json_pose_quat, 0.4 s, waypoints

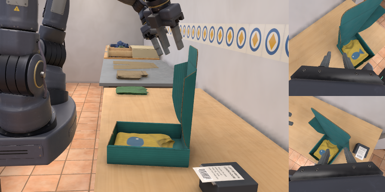R 484 -81 399, 41 24 -88, 54 -84 2, 47. L 514 196 349, 37 -35 -86, -73 -69 -3, 38. Base. Camera 274 -937 458, 14 96 -25, 99 -14 3
{"right": {"position": [0.484, -0.081, 0.399], "rotation": [0.060, -0.930, -0.274, -0.239], "gripper": 0.047}, "left": {"position": [0.514, 0.196, 0.349], "rotation": [0.090, 0.884, -0.386, 0.246], "gripper": 0.038}, "base": [0.000, 0.000, 0.000]}

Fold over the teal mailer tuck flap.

{"right": {"position": [0.491, -0.053, 0.413], "rotation": [0.068, -0.911, -0.367, -0.174], "gripper": 0.041}, "left": {"position": [0.525, 0.210, 0.350], "rotation": [0.106, 0.843, -0.494, 0.185], "gripper": 0.025}}
